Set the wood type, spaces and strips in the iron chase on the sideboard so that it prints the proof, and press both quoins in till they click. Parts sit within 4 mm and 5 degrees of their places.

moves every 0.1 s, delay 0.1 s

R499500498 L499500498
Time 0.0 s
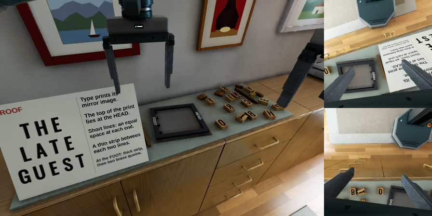C538 R596559332500600500402500480128e646499263 L488555343500600500402500480128e412504306

R499499498 L499499499
R499494498e498492502 L499495498e501494501
R500488498e498485503 L499488498e501488501
R500480498e498476503 L499480498e501480501
R499474498e497470503 L499473498e501474501
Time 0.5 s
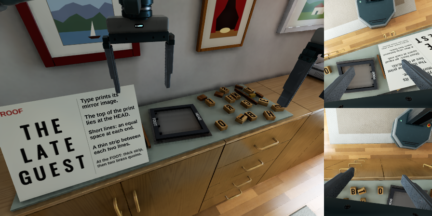C538 R596559331500600500402500480128e646500262 L488555343500600500402500480128e412504306

R499467498e496466502 L499467498e502469500
R499464499e496464502 L499465499e503468499
R499465499e496465502 L499466499e503468500
R499468499e497466502 L499469499e502469500
R499470499e497467502 L499470498e502470500
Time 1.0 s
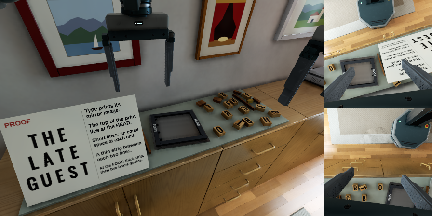C538 R596558332500600500402500480128e646499263 L488554343500600500402500480128e412503306

R499472498e498469502 L499472498e501471501
R499471498e498469502 L499471498e501471501
R499471498e498468503 L499471498e501471501
R499470498e498467503 L499471498e501470501
R499469498e497466503 L499470498e501469501
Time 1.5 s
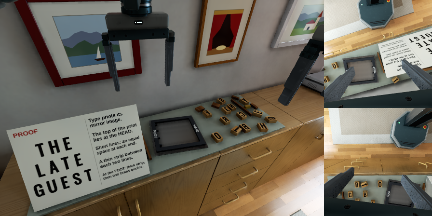C538 R596558332500600500402500480128e646500262 L488554343500600500402500480128e412504306

R499470498e498466503 L499470499e501470501
R499469498e497466502 L499469499e502469501
R499470498e497467502 L499470499e502470501
R499471499e497468503 L499471498e502471500
R499472499e498469503 L499472498e501472501
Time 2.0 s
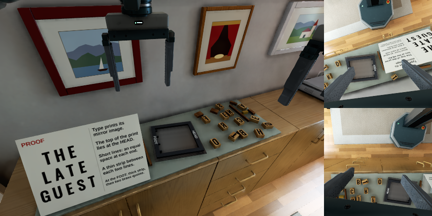C538 R596558331500600500402500480128e646500262 L488554343500600500402500480128e412504306

R499475499e499470503 L499475498e500472501
R499479498e500472503 L499479498e500475502
R499486498e499479503 L499486498e500482502
hold
hold
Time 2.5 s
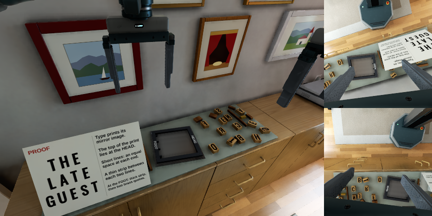C538 R596559332500600500402500480128e646500263 L488555343500600500402500480128e412504306

hold
R499499498
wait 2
B500498501
B502492503
B506481506
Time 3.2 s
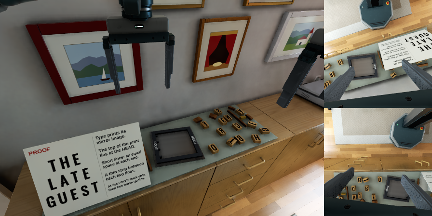C538 R596559331500600500402500480128e647499263 L488555343500600500402500480128e412504306

B509470510
B512461514
B514453516
B516446518
B517442520
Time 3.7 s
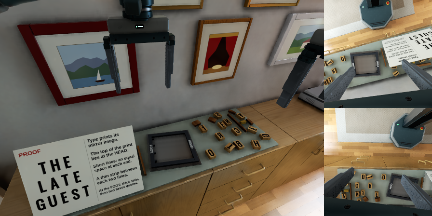C538 R596559332500600500402500480128e648500263 L488555343500600500402500480128e414504307

B518440522
B517440521
B517442521
B516446519
B514451516
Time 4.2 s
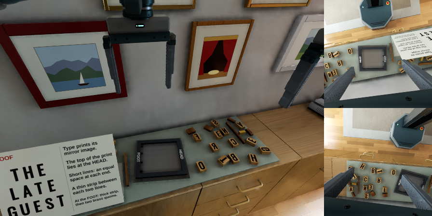C538 R597559330500600500402500480128e649500260 L489555341500600500402500480128e414503304

B511459512
B509468509
B507478506
B504488503
hold
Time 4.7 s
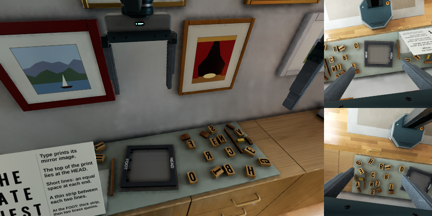C539 R596559326499600499402499480128e648500252 L488555337499600500402499480128e411500297

hold
hold
hold
hold
hold
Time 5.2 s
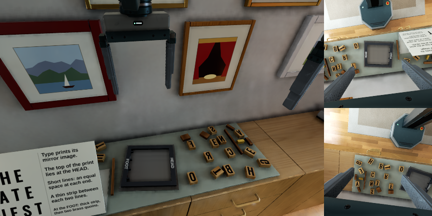C538 R597558326500600500402500480128e650500253 L489554337500600500402500480128e414500299

hold
hold
hold
hold
hold
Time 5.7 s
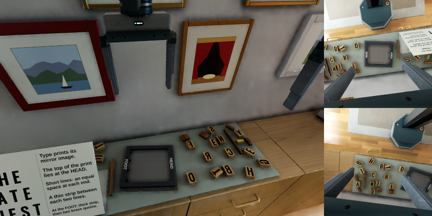C538 R596558326500600500402500480128e649500253 L488554337500600500402500480128e412500299

hold
hold
R502509496 L495508499
R502518495 L488517501501499500500
R505537493500499500500 L479533507501497501500
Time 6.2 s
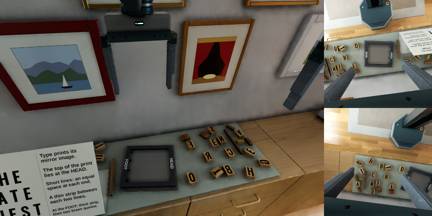C538 R597560326500600500402500480128e650502253 L488555337500600500402500480128e411501299

R509552492 L472548512501496501488
R514567490e514535518 L466560516501494501500
R518575488e514537515 L463568518502494501480
R518579487500499499500e512535514 L461571519502494501500
R517580486e510535515 L459572518502494501490
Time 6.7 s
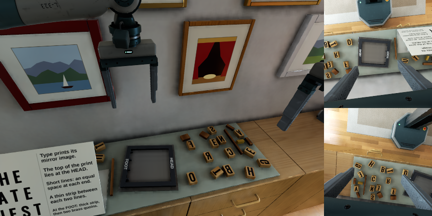C538 R600578325499600500402499479128e657514254 L479572342499600501403499474106e403510301

R516581486500498499500e509535515 L459572518502494501500
R516581487e508535516 L458572518503494501490
R515582491500498499500e507539522 L459572519503494502500
R510582495e508551530 L459571519503494502490
R500577505501497499500e508578542 L462567518502494502500
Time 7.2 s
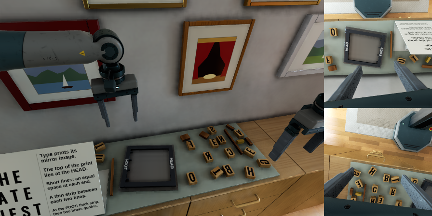C538 R606609322500600499403499477128e661524252 L463599350497600503406498467086e392526302

R490570514501497499494e509610546 L464562518502494501493
R481558522502498500500e503634548 L466555517502494501500
R475544528e493651548 L469547516502495501500
R469533530501499500500e480651551 L472541514502495501500
R462527535501498500492e464647558 L471540514502495501495
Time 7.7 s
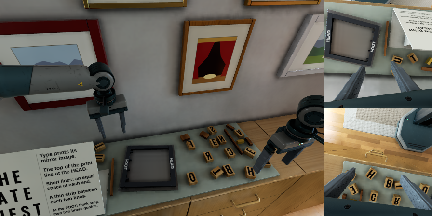C538 R603634328500600500403500475122e663548263 L450622358495600505409497459069e385539301

R454524543501497500500e448632567 L469542517503495500500
R447523551501497500493e439604575 L464545520503494500500
R443523556501497500500e437568579 L462545522503494500500
R442522558502497500492e437542578 L461544522503494500500
R442521558502497500500e439524575 L462543522503494501500
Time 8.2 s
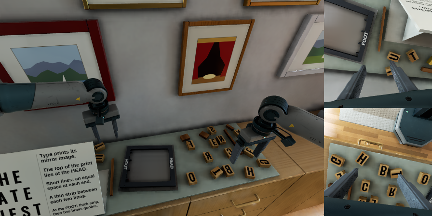C538 R587644345499600500404499473107e650590283 L438639365494600507412498453064e381549300

R444521557502496500493e436521570 L463541521503494501497
R444521557e432520566 L464540521503493501497
R444521557503497500492e427522561 L464540522503493500500
R443522557503497500500 L463541522503494500500
R443522557503497500493 L468539518503495500500
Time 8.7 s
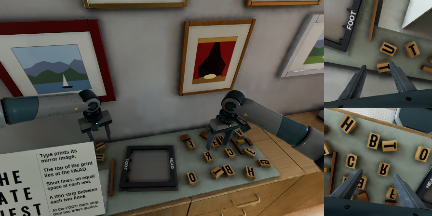C538 R563653369499600501405499469084e625599309 L423656375493599510417499445061e380561299

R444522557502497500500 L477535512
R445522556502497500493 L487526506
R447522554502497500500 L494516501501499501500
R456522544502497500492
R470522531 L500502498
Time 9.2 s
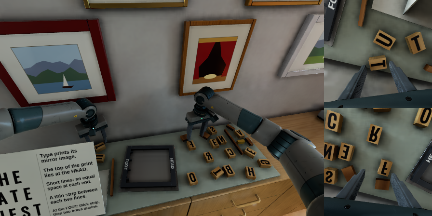C538 R543662391499600501406499465061e600602324 L416667380492599511419500442061e381567299

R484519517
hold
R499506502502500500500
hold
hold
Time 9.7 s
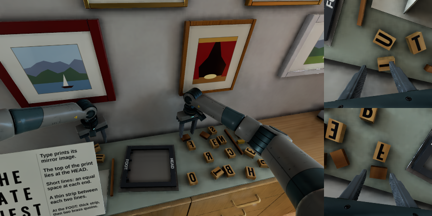C538 R537667397499600503407500464062e595603326 L416667380492599511419500442061e381567299

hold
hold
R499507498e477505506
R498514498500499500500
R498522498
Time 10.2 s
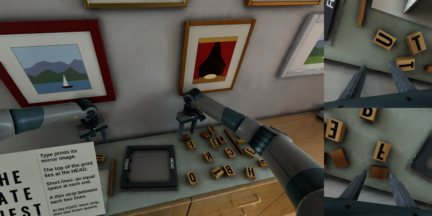C538 R537668397499600503407500464062e594604326 L416667380492599511419500442061e381567299

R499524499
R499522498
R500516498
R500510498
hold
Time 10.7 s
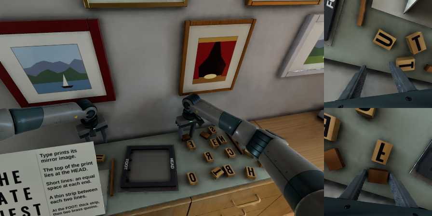C538 R536676397499600503407500463062e593606325 L416667380492599511419500442061e381567299

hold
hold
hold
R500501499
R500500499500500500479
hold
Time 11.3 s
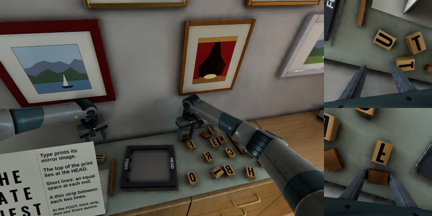C538 R536676398499600503407500463061e592606325 L416667380492599511419500442061e381567299

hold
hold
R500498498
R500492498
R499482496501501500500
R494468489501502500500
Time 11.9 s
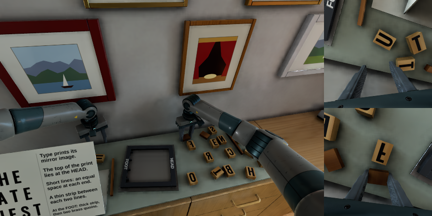C538 R536676397499600503407500463048e593606325 L416667380492599511419500442061e381567299

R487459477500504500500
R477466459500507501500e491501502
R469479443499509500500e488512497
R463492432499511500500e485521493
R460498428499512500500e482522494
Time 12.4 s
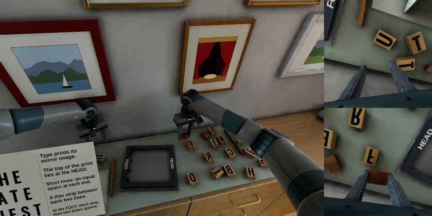C538 R531664388499600504405500468048e596605324 L416667380492599511419500442061e381567299

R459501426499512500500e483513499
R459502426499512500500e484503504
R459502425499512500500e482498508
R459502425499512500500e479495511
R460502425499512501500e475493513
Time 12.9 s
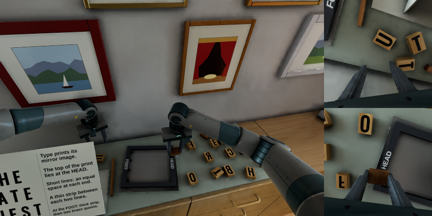C538 R516664362500600505401501483048e595610322 L416667380492599511419500442061e381567299

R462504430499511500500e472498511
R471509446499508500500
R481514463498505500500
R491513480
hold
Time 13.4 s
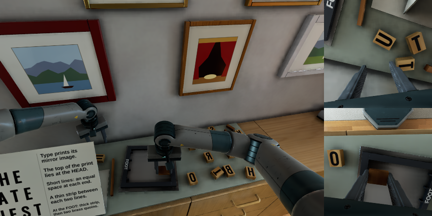C538 R503666339500600505400500496048e588611324 L416667380492599511419500442061e382567299

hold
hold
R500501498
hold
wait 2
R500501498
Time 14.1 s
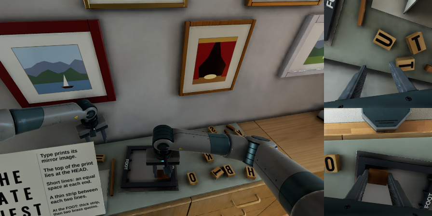C538 R502668337500600503400500497048e587612324 L416667380492599511419500442061e382567299

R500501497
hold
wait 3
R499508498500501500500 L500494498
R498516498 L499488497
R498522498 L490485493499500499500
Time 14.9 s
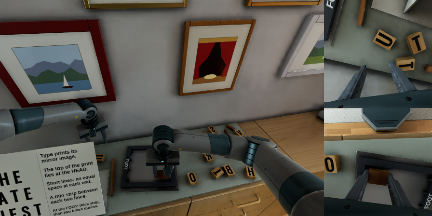C538 R502668336500600503400500497048e587612323 L416667380492599511419500442061e381567299

R499522499 L479486487498501499500
R500516498501500500500 L467492482497501498500
L461499479496502498500
R500504498 L458505478496502497500
L460510480496502497500
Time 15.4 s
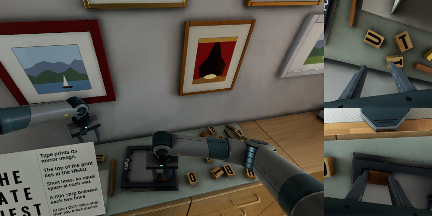C538 R501675336500600503400500498048e586615322 L408663376494599509418500443061e375564295

L469513485497502498500
L481515490
L491512494
hold
hold
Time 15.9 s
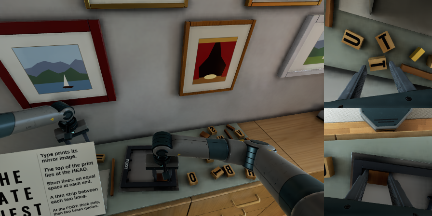C538 R502675336500600504400500498048e587615322 L397668371497600505417500444061e369567289

hold
hold
R500501498500500500510 L501500498500500500500
R500501498500500500505
hold
hold
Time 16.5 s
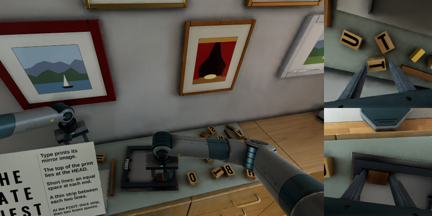C538 R501675336500600504400500498053e587615322 L397668371497600505417500445061e369568289

R501497499 L501503498
R501489499 L502509499
R505476499500502500500 L503517499
R511461499500505500500e504477514 L502522499e525521518
R524459500500512501500e518470513 L501523499
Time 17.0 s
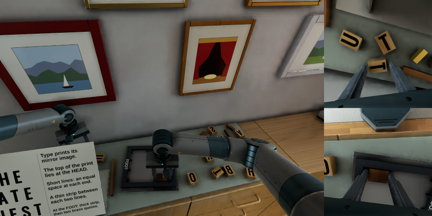C538 R502671336500600504400500499053e587614322 L397671371497600505417500445061e370569290

R541468501500520501500 L501519498
R555483501499527501500 L501513498
R563495501499530501500
R567501501499532501503
R567503503499532500500
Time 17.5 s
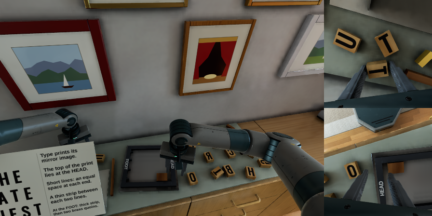C538 R518662337499600504404498527053e601606322 L397676371497600505417500444061e371572291

R567503503499533500500
R567503504499533500500
R567503503499533500500
R568503503499533500500
R567503503499533501500
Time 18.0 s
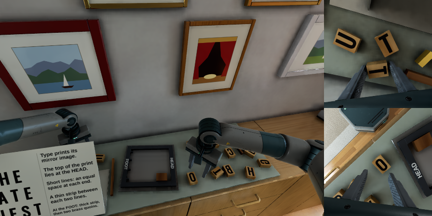C538 R544663339500600502425498566056e624602310 L397676372497600505417500444061e371572291

R567502503500534501500
R567502503500534500503
R567502502500533500500
R567503503499533500500
R567503503499533500500
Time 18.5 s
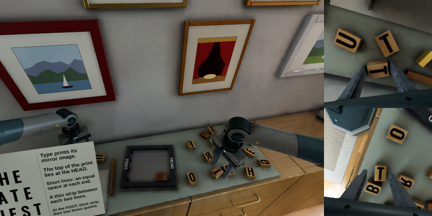C538 R569663341500600502460499592059e642592294 L397676372497600505417500444061e371572291

R567503503499533500500
R567502503500533500500
R566503502500533500500
R564503503500532500500
R554506502500527500503
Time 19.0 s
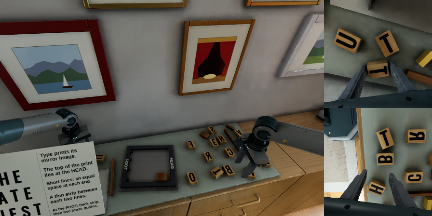C538 R597664342500600500507500600059e656577278 L397676372497600505417500444061e371572291

R538511501500519499500
R522513500
hold
hold
hold
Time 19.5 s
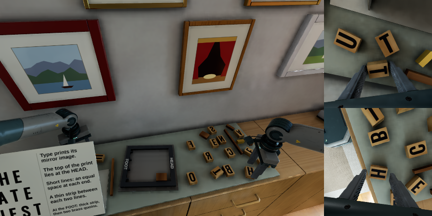C538 R607668343500600500524500597062e658574275 L397676372497600505417500444061e371572291

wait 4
L500501497
R500501499 L500499497500500500480
hold
hold
hold
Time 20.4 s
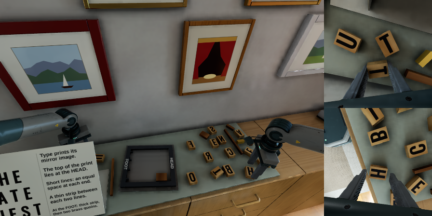C538 R607668343500600500523500597062e658574274 L397676371497600505417500444049e371572291

L500498498
L500491498500500500492
L501481498500499500500
L508468497500494500500
L518459495500487499500
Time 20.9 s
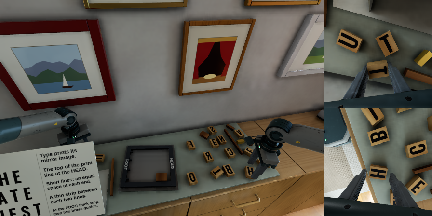C538 R607668343500600500523500597062e658574274 L397672371497600505418500443049e370569290

L533466491499476499500
L545479488499468498500
L554492486499462498500
L558498486499460498500
L559500486499459498500e534507526
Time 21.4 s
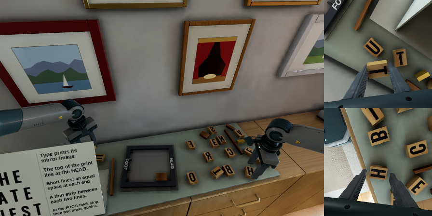C538 R607668343500600500523500597062e658574274 L414663368497600503446501416049e373564294

L559501486499458499500e537507527
L559501485499458499500e538509527
L559501485499458499500e539510526
L559501485499458499500
L559501485499458499500
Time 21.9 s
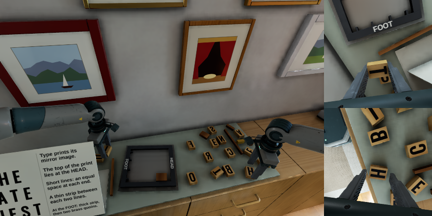C538 R607668343500600500523500597062e658574274 L434663364497600501492501400049e380564300

L559501484499458499500
L559501484499458499500
L559501483499458499500
L559501483499458500500
L558501483499458500500
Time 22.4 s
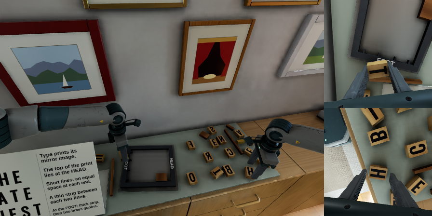C538 R607668343500600500523500597062e658574274 L459664358499600498551499414049e395567308

L559500482499458500500
L559500482499458501500
L559500482499458501500e549510516
L558500482499458501500
L558501483499458501500
